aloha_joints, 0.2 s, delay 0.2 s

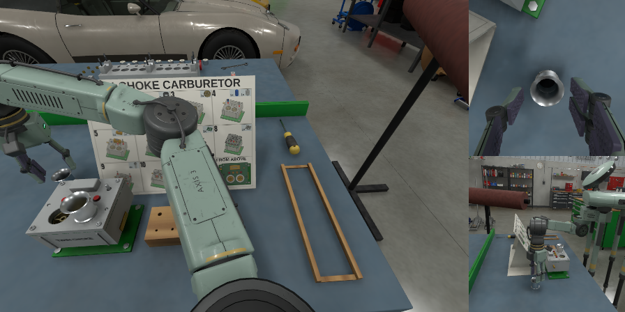R joints -30 101 -80 70 97 -103 59, 479 553 939, 0 0 -100, -68 73 0, 58. Torso joints 603. Base. Head 13 45. Camera 235 18 1335, 69 15 -70, 22 -98 0
[-0.515, 1.768, -1.394, 1.227, 1.701, -1.799, 1.027, 0.48, 0.603, 0.000, 0.000, 0.000, 0.220, 0.781]

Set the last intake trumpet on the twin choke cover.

[-0.511, 1.739, -1.405, 1.243, 1.680, -1.778, 1.032, 0.48, 0.603, 0.000, 0.000, 0.000, 0.219, 0.781]
